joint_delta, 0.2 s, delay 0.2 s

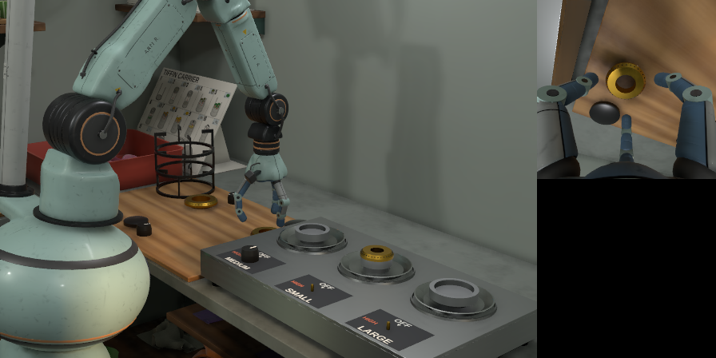R joints -3 30 116 -1 27 -85, 419 23 71, 0 0 -100, 1 100 0, 88, tips 0 -52 146, 45 26 147, -45 26 147. Torso joints 276. Base. Camera -638 -1339 673, 59 75 -29, 79 -61 1

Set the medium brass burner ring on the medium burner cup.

R500508499500492500500t500500501i500500500m500500500
